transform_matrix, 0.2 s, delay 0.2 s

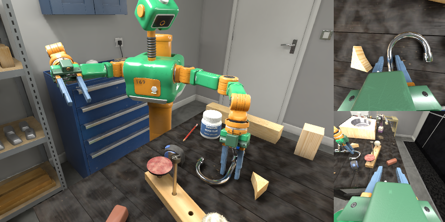R 526 -65 242, 55 69 -47, 80 -60 6, 40. L 463 396 17, 29 1 -96, -33 -94 -11, 34. Camera 971 314 473, -87 -22 -45, -25 97 1
right matrix: 0.239 0.798 0.553 0.526 0.408 -0.599 0.689 -0.065 0.881 0.060 -0.469 0.242; gripper: 0.040
left matrix: 0.897 -0.334 0.288 0.463 -0.353 -0.936 0.013 0.396 0.266 -0.113 -0.957 0.017; gripper: 0.034

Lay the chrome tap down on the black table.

right matrix: 0.239 0.799 0.552 0.526 0.406 -0.599 0.690 -0.065 0.882 0.059 -0.468 0.243
left matrix: 0.897 -0.335 0.288 0.447 -0.353 -0.935 0.013 0.392 0.266 -0.113 -0.957 0.063
